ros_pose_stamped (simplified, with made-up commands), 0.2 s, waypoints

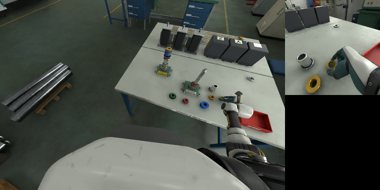R 496 -601 19, 58 28 -76, 42 -91 0, 19, tips 15 23 124, 15 70 125, 7 45 63, -10 43 56, -22 42 51. Base. Camera 58 1 698, 50 6 -86, 11 -99 0
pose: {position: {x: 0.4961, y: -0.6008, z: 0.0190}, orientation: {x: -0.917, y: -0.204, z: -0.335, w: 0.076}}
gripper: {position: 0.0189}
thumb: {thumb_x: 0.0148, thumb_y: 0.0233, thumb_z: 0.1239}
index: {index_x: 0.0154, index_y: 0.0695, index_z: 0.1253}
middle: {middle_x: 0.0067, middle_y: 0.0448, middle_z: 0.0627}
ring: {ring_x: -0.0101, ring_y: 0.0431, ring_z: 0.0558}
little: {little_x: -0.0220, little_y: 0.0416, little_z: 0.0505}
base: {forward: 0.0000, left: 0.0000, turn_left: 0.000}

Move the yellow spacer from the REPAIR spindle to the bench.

pose: {position: {x: 0.4963, y: -0.6012, z: 0.0155}, orientation: {x: -0.918, y: -0.203, z: -0.334, w: 0.075}}
gripper: {position: 0.0050}
thumb: {thumb_x: 0.0148, thumb_y: 0.0223, thumb_z: 0.1239}
index: {index_x: 0.0154, index_y: 0.0705, index_z: 0.1253}
middle: {middle_x: 0.0067, middle_y: 0.0448, middle_z: 0.0626}
ring: {ring_x: -0.0102, ring_y: 0.0433, ring_z: 0.0557}
little: {little_x: -0.0217, little_y: 0.0416, little_z: 0.0505}
base: {forward: -0.0002, left: 0.0001, turn_left: 0.000}
